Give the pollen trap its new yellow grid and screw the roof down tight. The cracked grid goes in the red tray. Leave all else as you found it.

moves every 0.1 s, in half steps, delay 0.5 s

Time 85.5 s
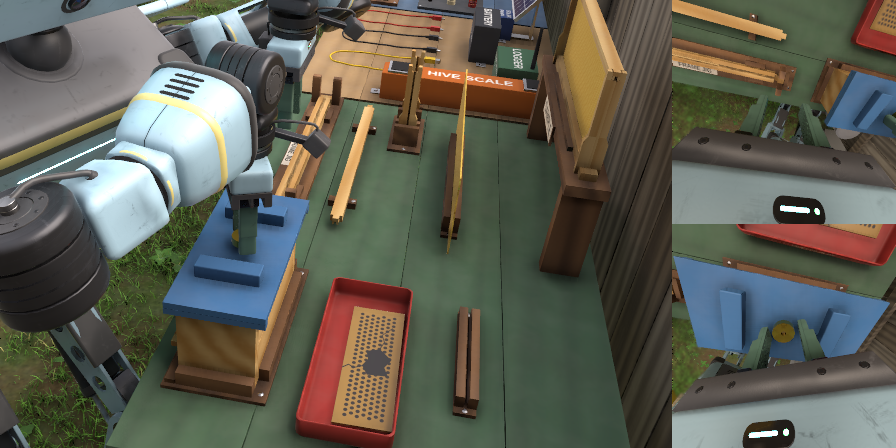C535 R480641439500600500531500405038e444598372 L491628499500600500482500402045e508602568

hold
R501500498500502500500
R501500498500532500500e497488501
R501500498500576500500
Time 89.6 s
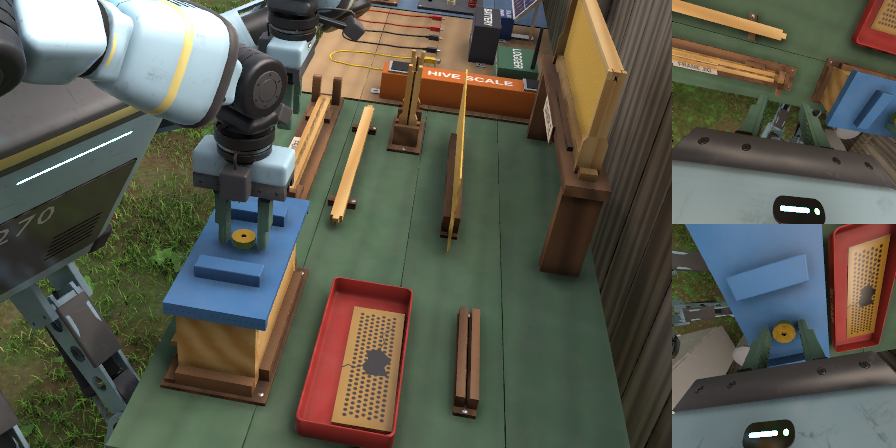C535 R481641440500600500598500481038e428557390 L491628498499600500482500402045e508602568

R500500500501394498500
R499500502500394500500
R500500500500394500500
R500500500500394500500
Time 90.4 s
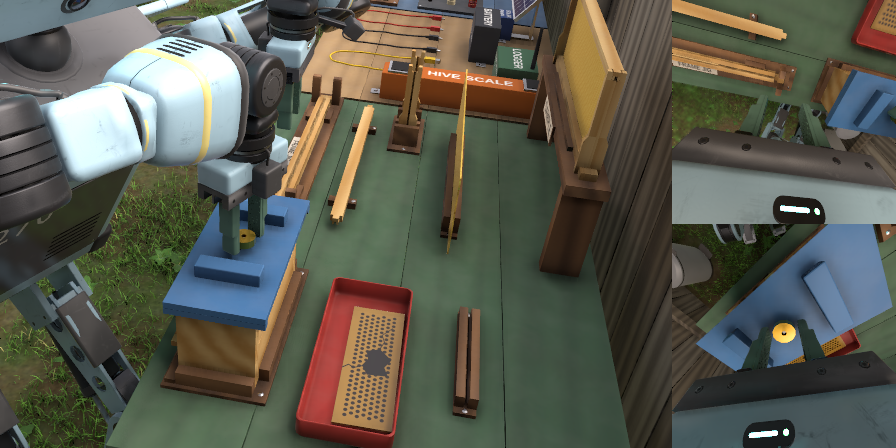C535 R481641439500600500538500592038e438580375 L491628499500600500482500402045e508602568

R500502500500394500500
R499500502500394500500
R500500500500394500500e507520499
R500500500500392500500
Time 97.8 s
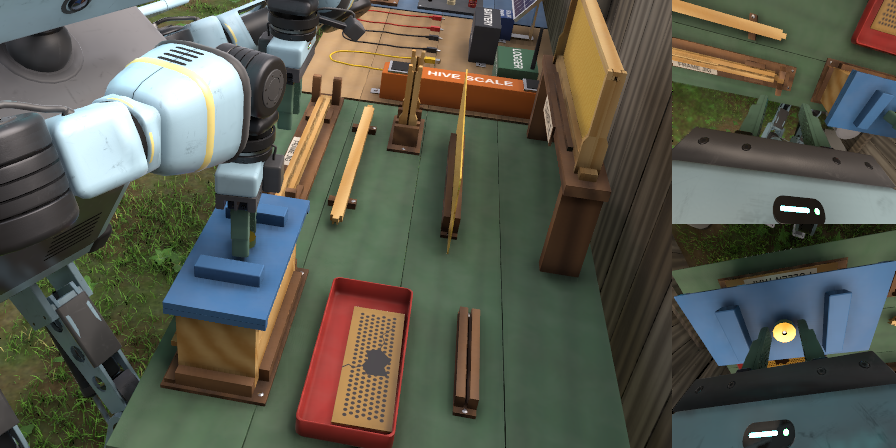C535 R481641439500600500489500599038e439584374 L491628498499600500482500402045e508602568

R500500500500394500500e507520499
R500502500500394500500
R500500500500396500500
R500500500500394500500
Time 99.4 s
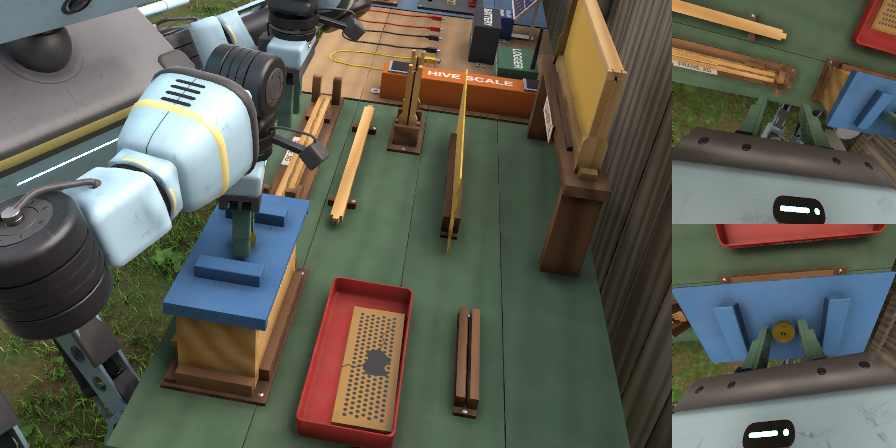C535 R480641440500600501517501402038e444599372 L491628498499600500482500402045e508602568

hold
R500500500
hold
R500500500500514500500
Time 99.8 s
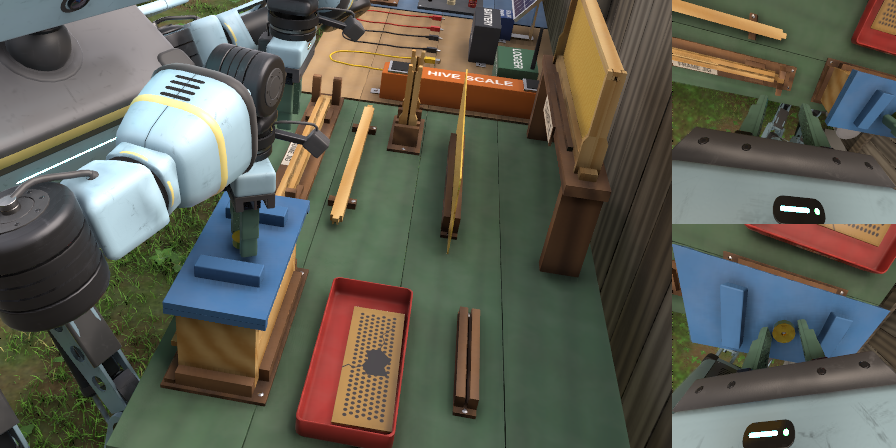C535 R481641439500600500532500405038e443598372 L491628498499600500482500402045e508602568

R500500500500554500500
R500500500500590500500e494480499
R500500500500604500500
R500500500500608500500
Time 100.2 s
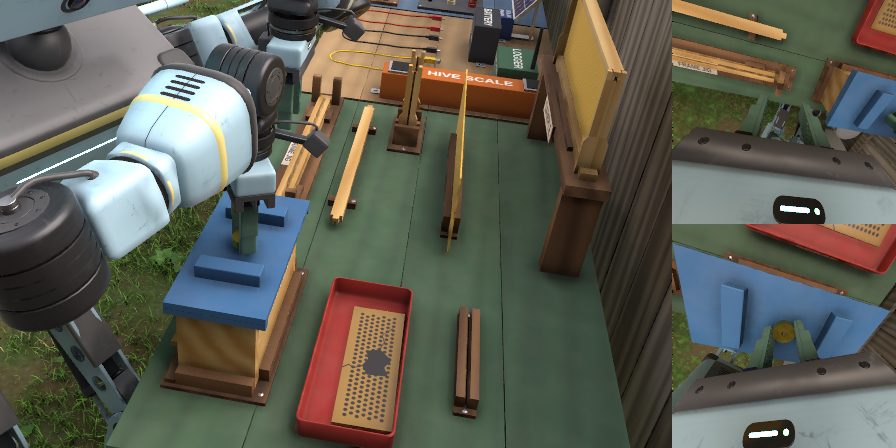C535 R481641440500600500532500405028e443598372 L491628499499600500482500402045e508602568

R500500500500606500500
R500500500501606498500e491474500
R500500500501606498500
R500500500500606500500
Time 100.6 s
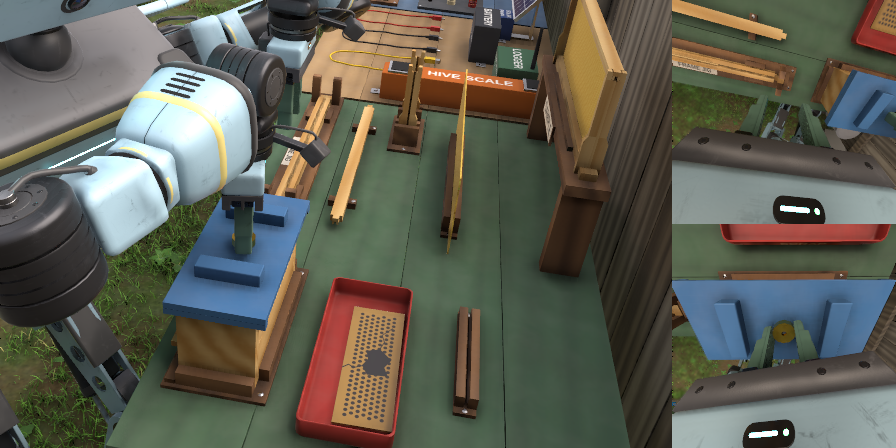C535 R481641440500600500485500401028e443595373 L491628498499600500482500402045e508602568

R500500500500606500500
R500500500500606500500e491472504
R500500500500606500500
R500500500500606500500
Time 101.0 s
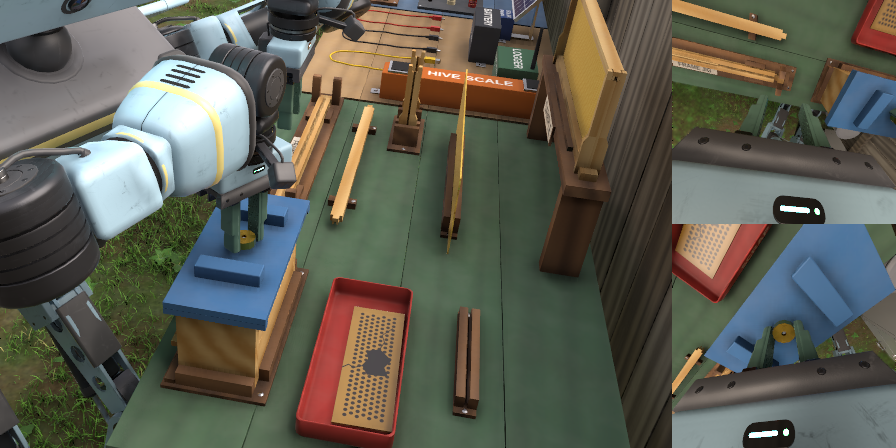C535 R481641440500600500418500443028e441590373 L491628498499600500482500402045e508602568

R500500500500606500500e487468507
R500500500500606500500
R500500500500606500500
R500500500500606500500
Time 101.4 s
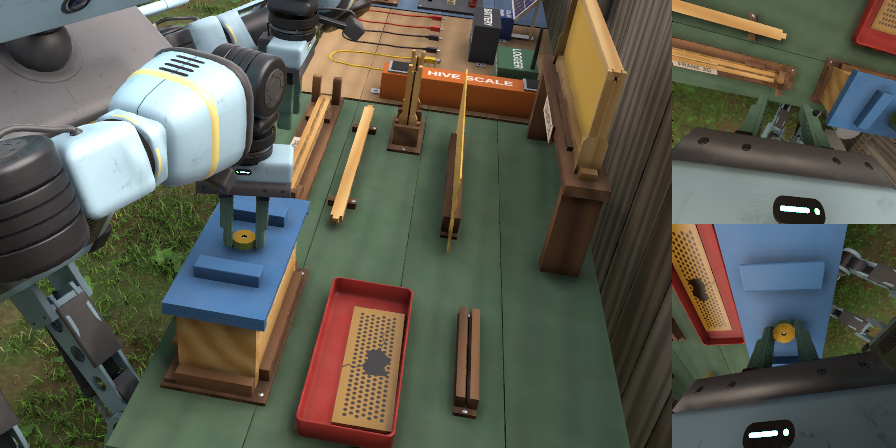C535 R481641440500600500402500519028e439584374 L491628498499600500482500402045e508602568

R500500500500606500500
R500500500500606500500e485462519
R500500500500606500500
R500500500500606500500
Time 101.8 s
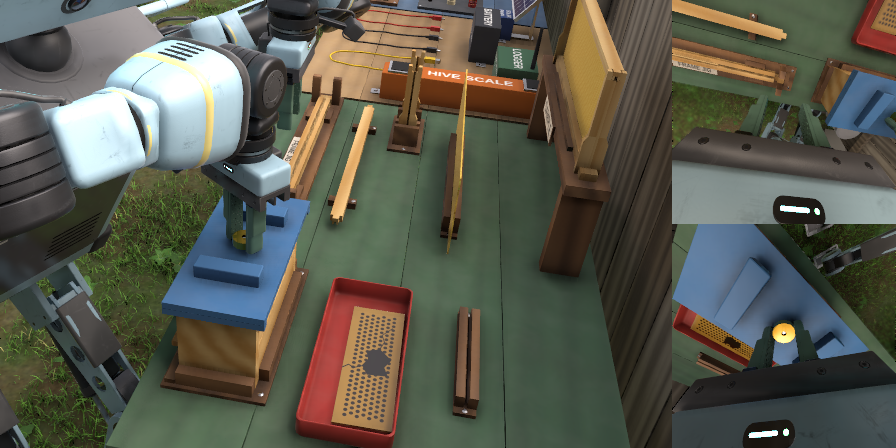C535 R481641440500600500454500589028e437578376 L491628499499600500482500402045e508602568

R498500499500606500500
R498500499500606500500
R498500499500606500500
R500500500499606502500e483462536
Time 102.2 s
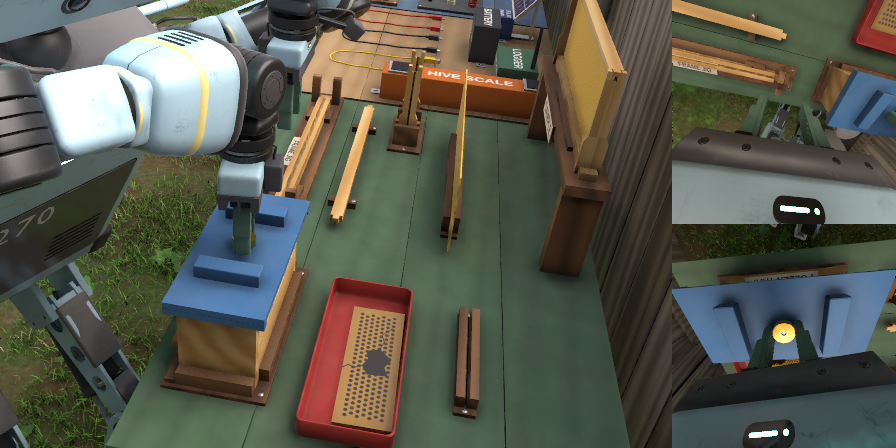C535 R481641440500600500523500597028e434570379 L491628498499600500482500402045e508602568

R500500500499606502500
R498500499499592502500
R498500499499552502500
hold
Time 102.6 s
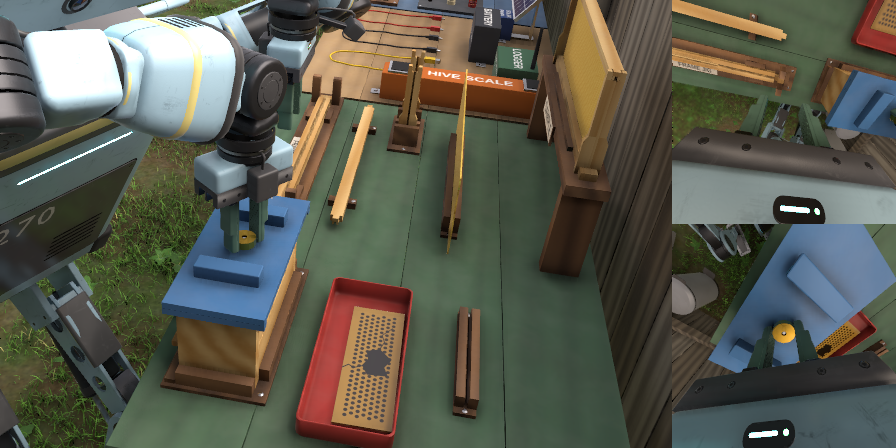C535 R481641439500600500586500551028e431563384 L491628499499600500482500402045e508602568

hold
R500500500499500502510
hold
R500498500500498500500
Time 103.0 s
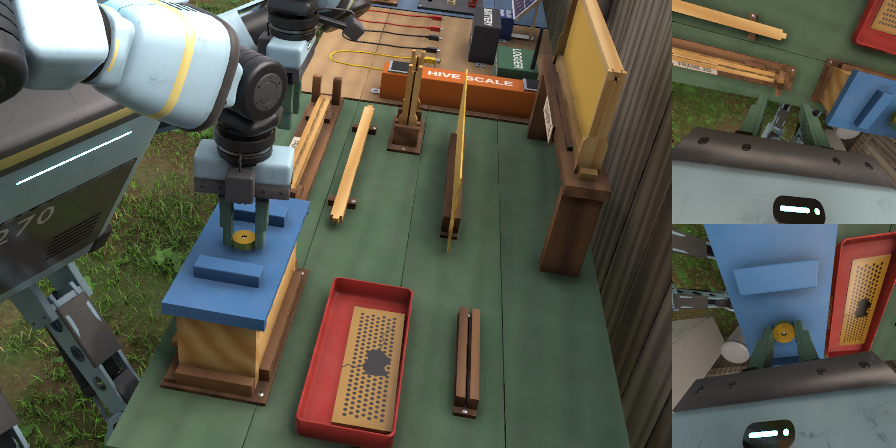C535 R481641439500600500598500482028e428557391 L491628499499600500482500402045e508602568

R499500502500466500500e516528467
R499500502500424500500e537572432
R501502498500402500500e546598425
R503500495500396500500
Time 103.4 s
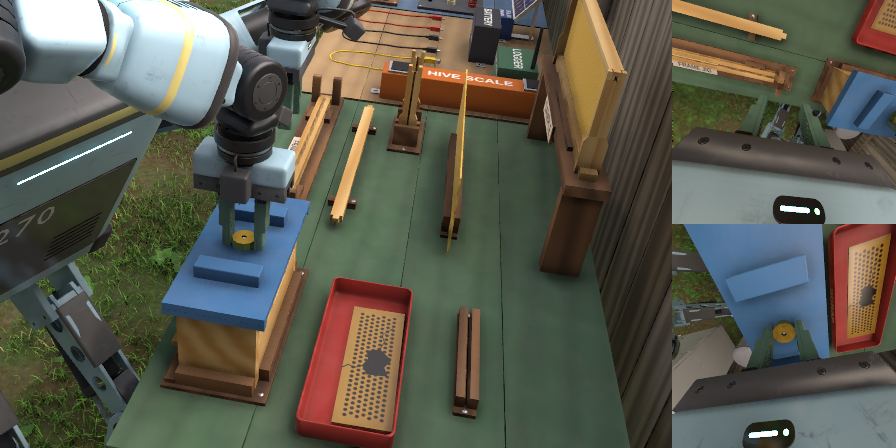C535 R481641439500600500598500479038e428557391 L491628498499600500482500402045e508602568

R501500498500396500500
R499500502500396500500
R500500500500394500500
R501500498500394500500
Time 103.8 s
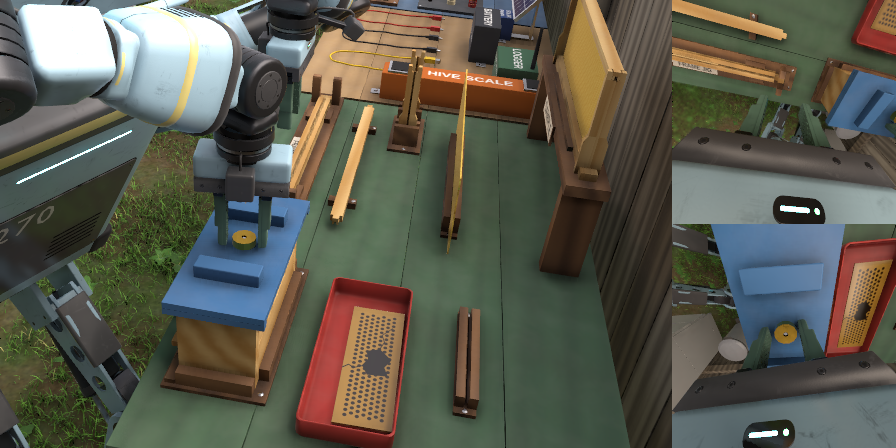C535 R480641440500600500599500517038e434570380 L491628499499600500482500402045e508602568

R500500500500394500500
R499500502500394500500
R499500502500394500500
R500502500500396500500
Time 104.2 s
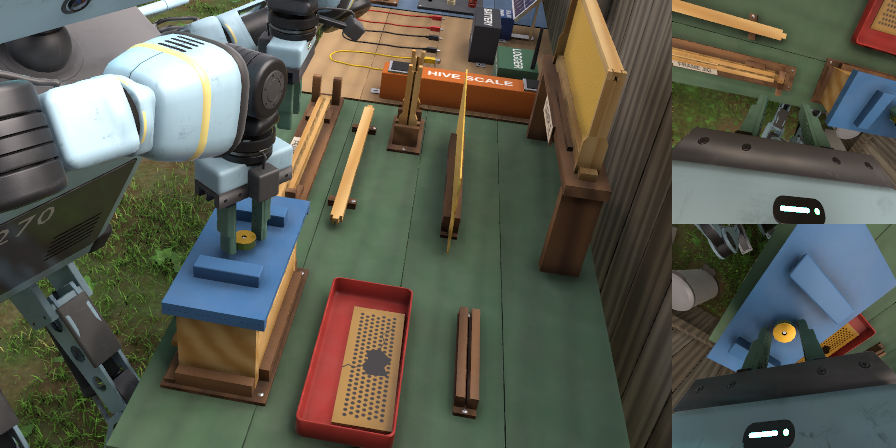C535 R481641439500600500548500588038e437579375 L491628499500600500482500402045e508602568

R500502500500394500500e504512497
R500500500500394500500
R500498500500394500500
R500500500500394500500
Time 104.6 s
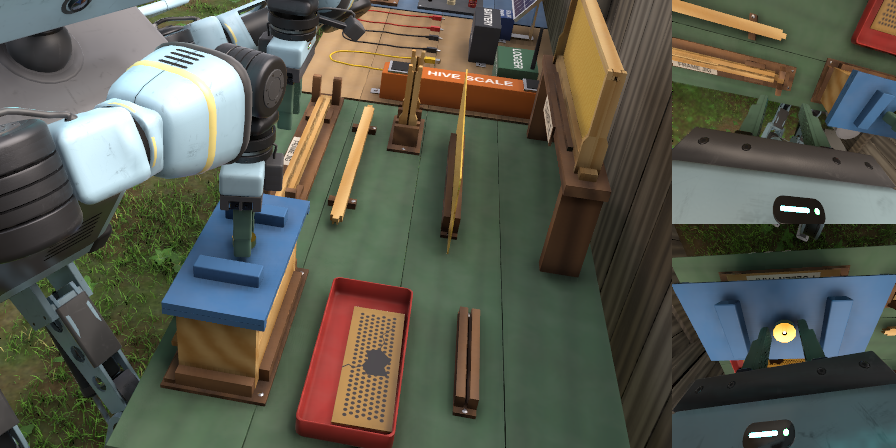C535 R481641439500600500480500598038e440586373 L491628499499600500482500402045e508602568

R500502500500394500500e505518498
R500502500500396500500
R500500500499394502500
R500500500499394502500
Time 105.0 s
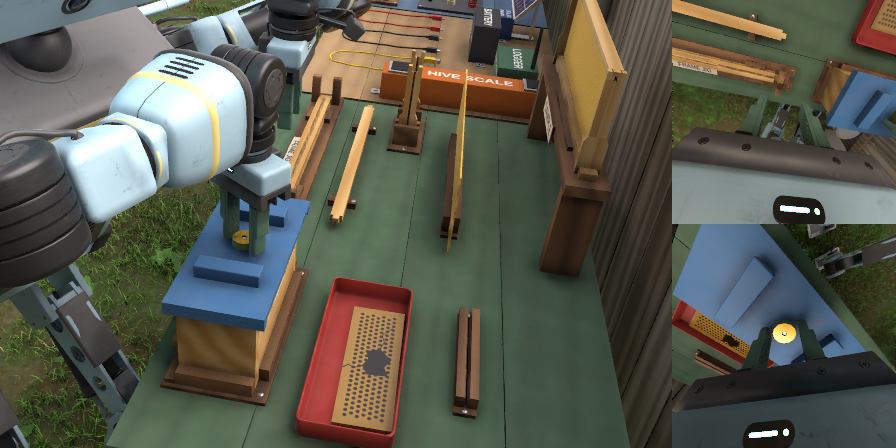C535 R481641439500600500410500544038e441590373 L491628499500600500482500402045e508602568

R500500500500396500500
R500500500500394500500
R500500500500394500500
R500500500500394500500e504510502
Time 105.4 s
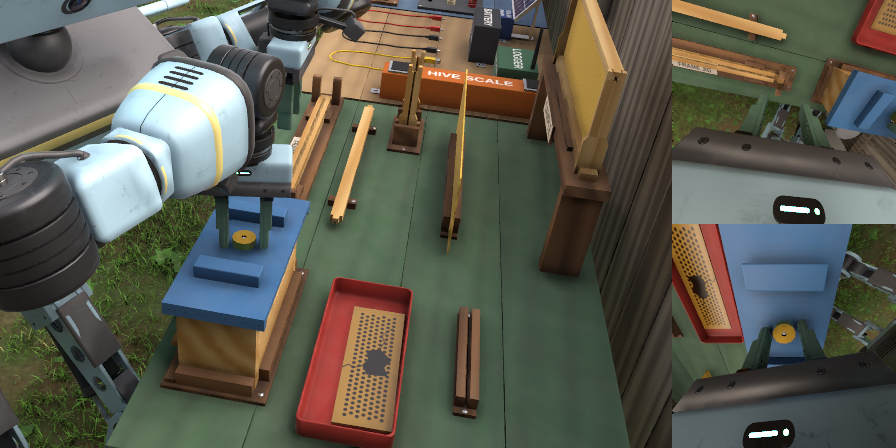C535 R480641439500600500403500475038e442594372 L491628498499600500482500402045e508602568

R500500500499394502500e500500500
R500500500499396502500e497486501
R500500500500426500500
R500500500500468500500
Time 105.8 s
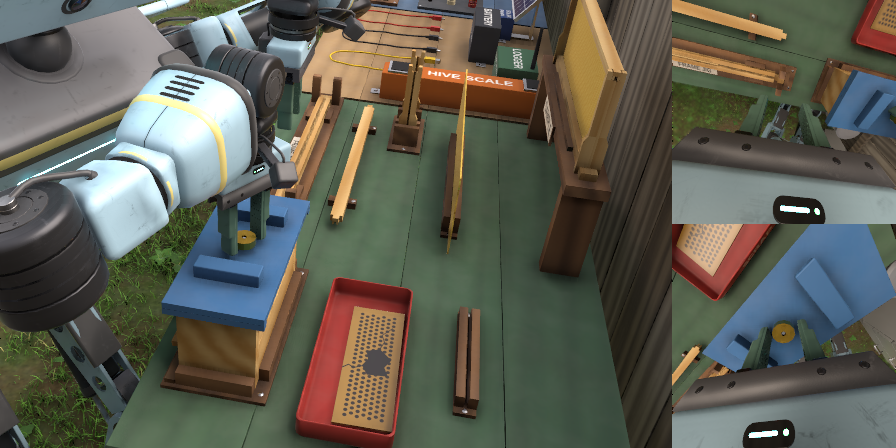C535 R481641439500600500459500409038e444599372 L491628498499600500482500402045e508602568

hold
hold
R500500500500502500462
hold
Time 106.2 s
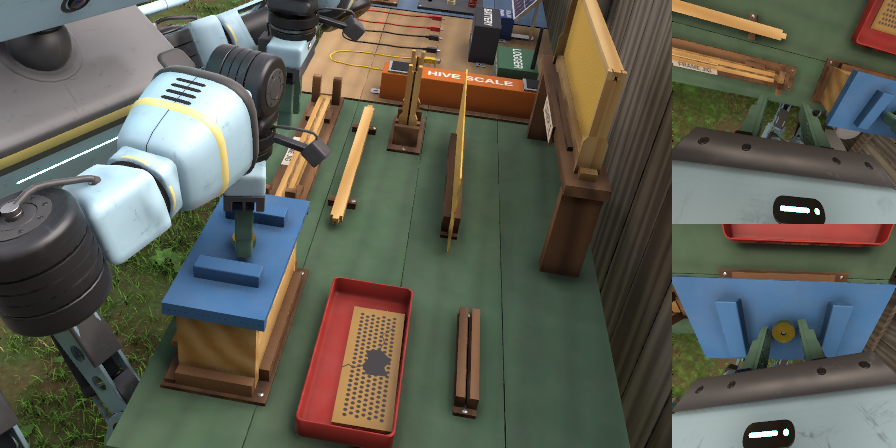C535 R481641439500600500529500404038e444598372 L491628499499600500482500402045e508602568

hold
hold
R500500500500512500500
R500500500500552500500
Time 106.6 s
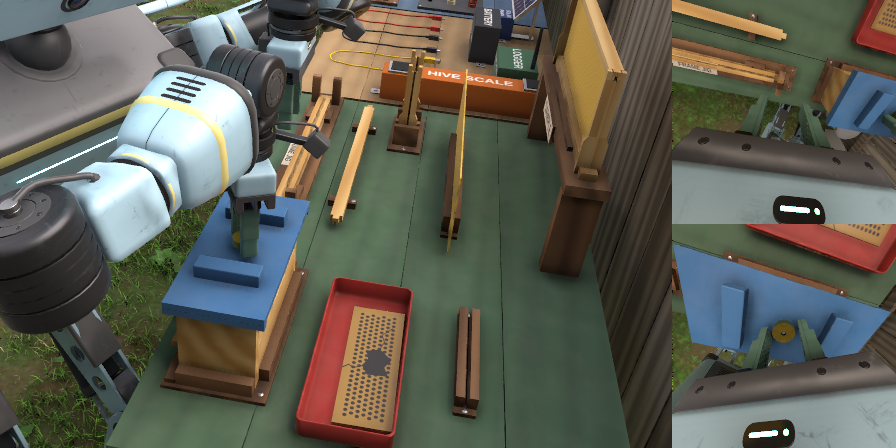C535 R481641440500600500531500405038e444598372 L491628498499600500482500402045e508602568

R500500500500590500500e494480499
R500500500500604500500
R500500500500606500500
R500500500500604500500
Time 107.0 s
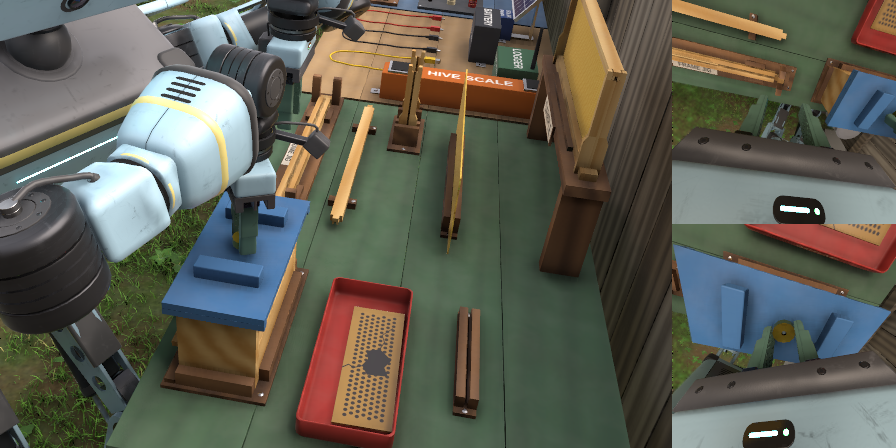C535 R481641440500600500528500404028e444598372 L491628498499600500482500402045e508602568

R500500500500606500500
R500500500500606500500e491474500
R500500500498604499500
R500500500498604499500
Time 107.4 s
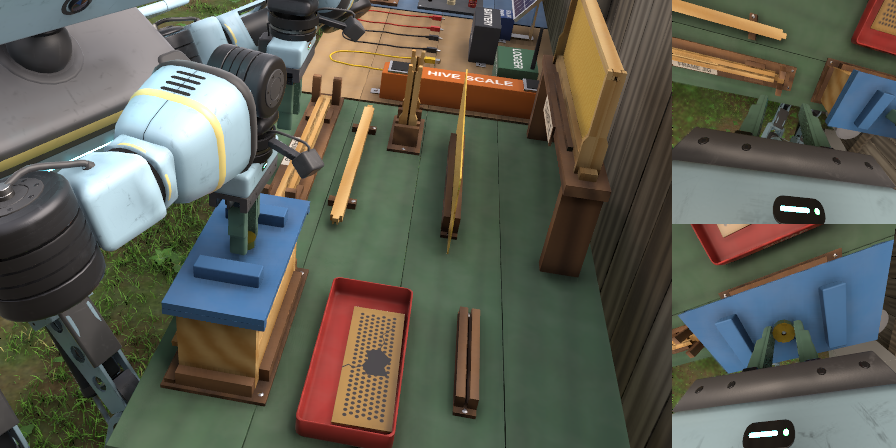C535 R481641440500600500448500415028e442594372 L491628498500600500482500402045e508603568

R500500500500606500500
R500500500500606500500e491474504
R500500500500604500500
R498500499500606500500
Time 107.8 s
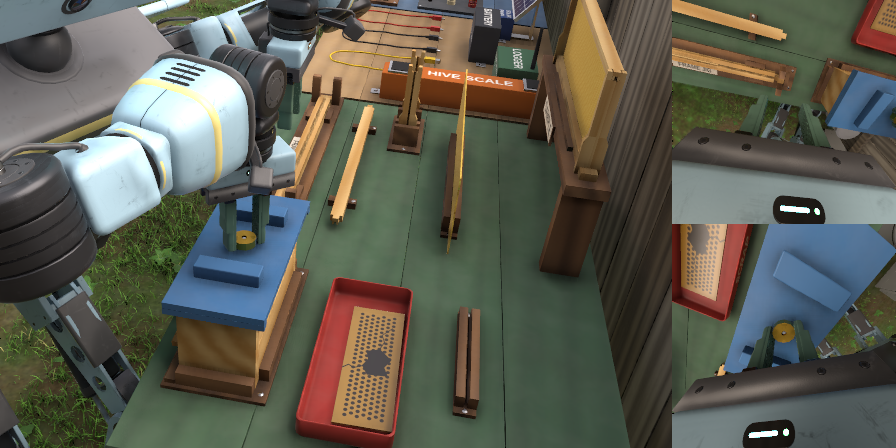C535 R481641440500600500405500469028e441589373 L491628498500600500482500402045e508602568

R498500499500606500500e488466509
R498500499500606500500
R500500500500606500500
R500500500500604500500
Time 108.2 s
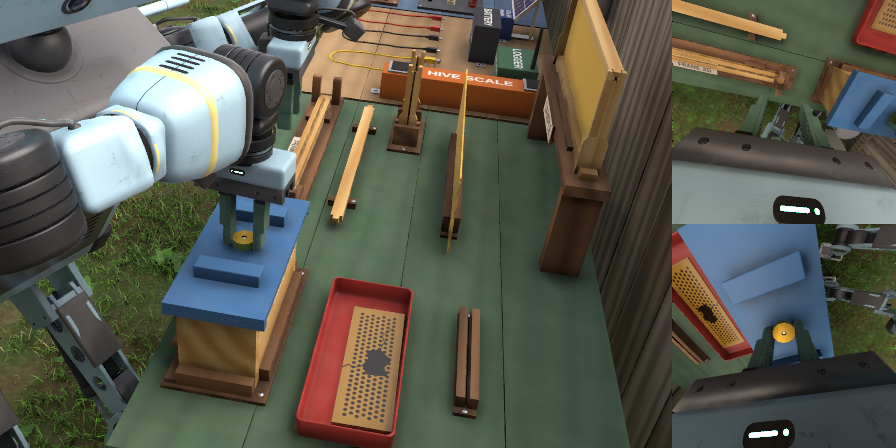C535 R481641440500600500416500555028e439584374 L491628498499600500482500402045e508602568

R498500499500604500500
R498500499500604500500e486464517
R500500500500606500500
R499500502500606500500
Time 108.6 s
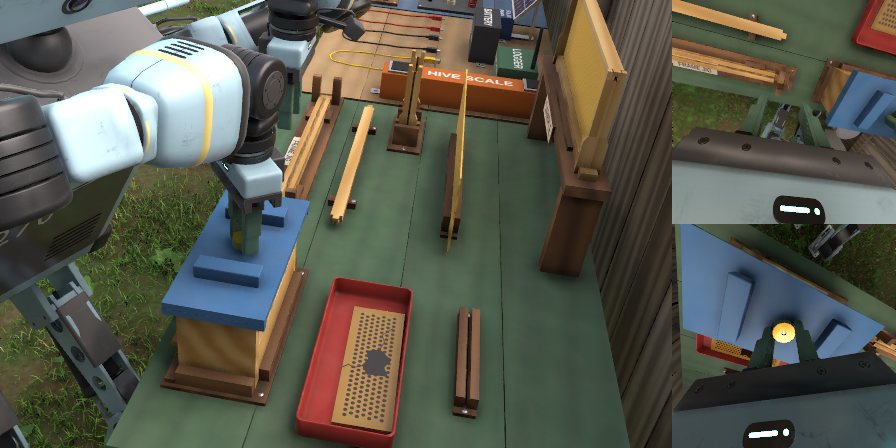C535 R481641439500600500472500596028e437577376 L491628499499600500482500402045e508602568

R499500502500606500500
R499500502499606502500
R500500500499594502500
R500500500500556500500
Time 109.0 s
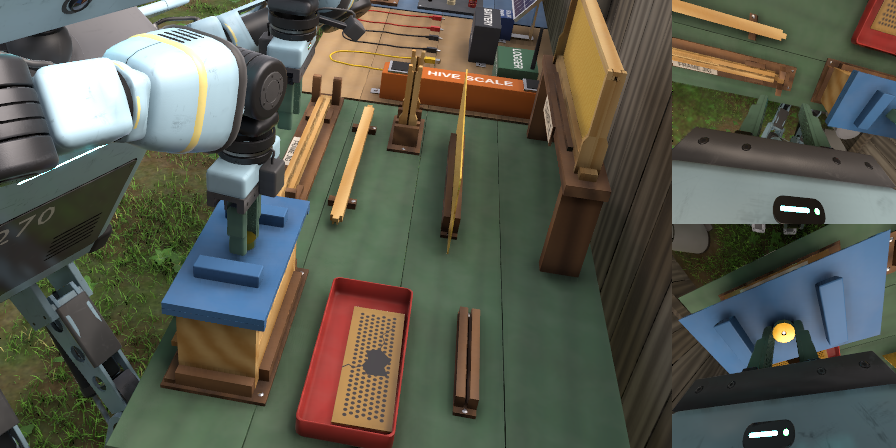C535 R481641439500600500549500587028e434570379 L491628498499600500482500402045e508602568

hold
hold
hold
R501500498500502500521
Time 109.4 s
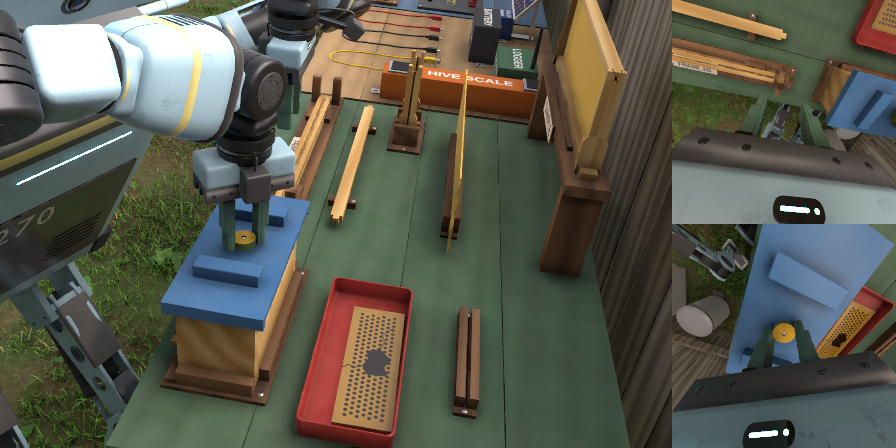C535 R481641440500600500595500530030e431563384 L491628499499600500482500402045e508602568

hold
hold
hold
R499496502
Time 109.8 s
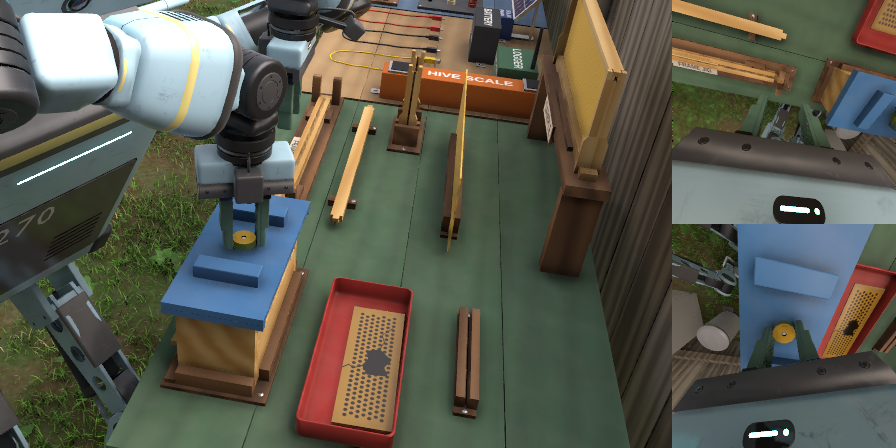C535 R481642440500600500597500523029e431563385 L491628499499600500482500402045e508602568

R499490502
R500478500e498502495
R500462500e501510482
R499446493e500516470
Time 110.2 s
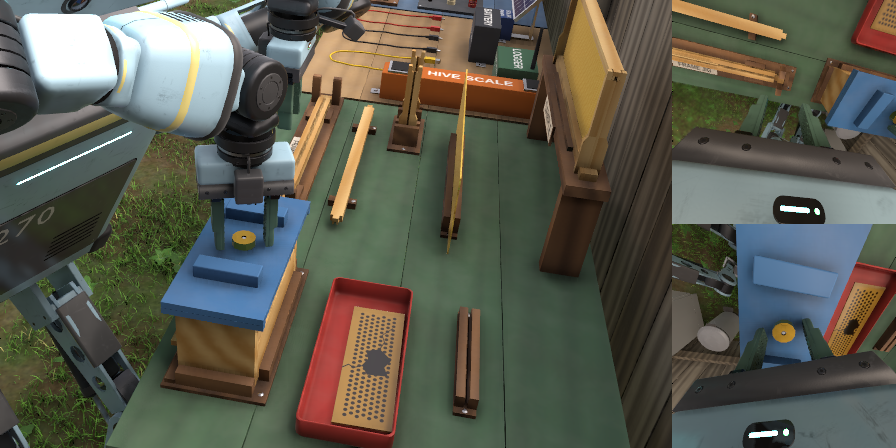C535 R481642439500600500598500522050e431563385 L491628498499600500482500402045e508602568

R497436480e497518464
R494436469e494520460
R493444462e495524459
R493458462e497524464
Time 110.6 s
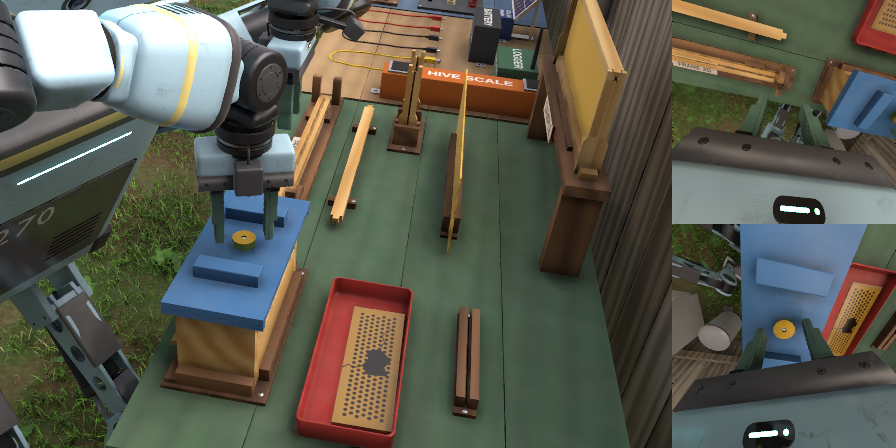C535 R481636440500600500598500522050e430563383 L491628499499600500482500402045e508602568

R497474473e496514477
R499486486
hold
R498498499
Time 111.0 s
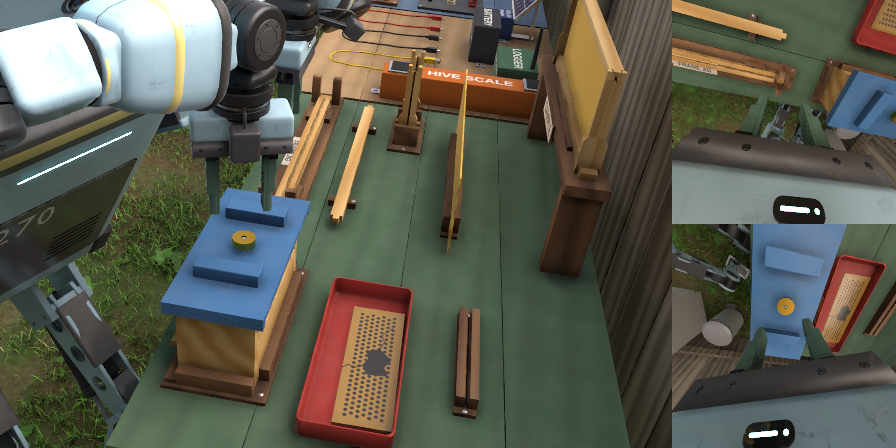C535 R479622433500600501598500522050e429568374 L491628498499600500482500402045e508602568

hold
hold
hold
hold
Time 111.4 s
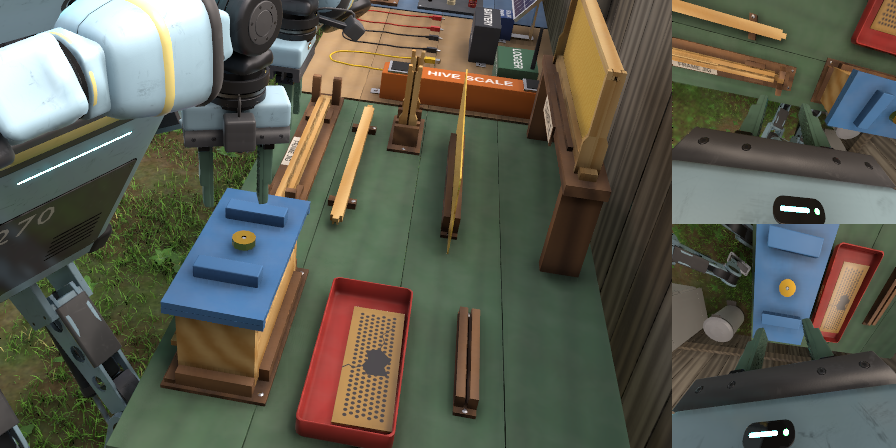C535 R479619430500600501598500522050e428569371 L491628498499600500482500402045e508602568

hold
hold
hold
hold
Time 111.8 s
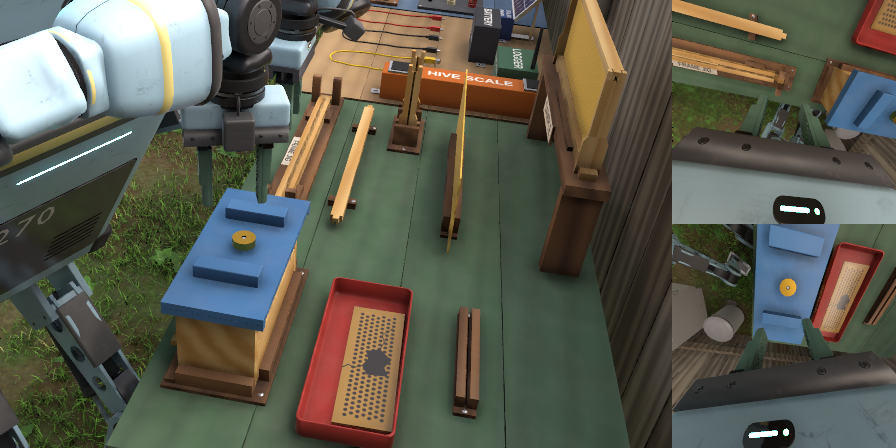C535 R479619429500600500598500522050e428569371 L491628498499600500482500402045e508602568

hold
hold
hold
hold
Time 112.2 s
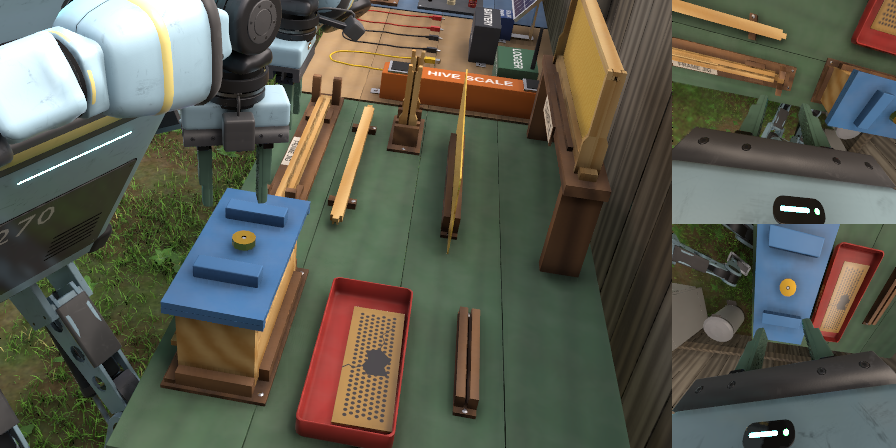C535 R479619430500600500598500522050e428569371 L491628498499600500482500402045e508602568

done
